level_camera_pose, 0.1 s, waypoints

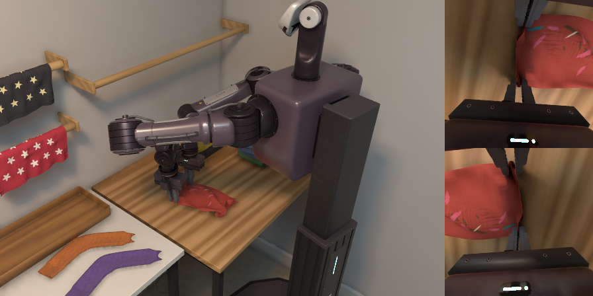R -102 1008 1310, 0 100 -7, -90 3 44, 3. L -153 1009 1203, 10 99 5, 90 -6 -43, 11. Base. Camera 1822, 1 54 84, 100 -3 0
R474752577500600493410503544003 L462752551510599505590494457011 B500500500

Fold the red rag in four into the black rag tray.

R475752577500600494410503544000 L462753550510599505590493456011
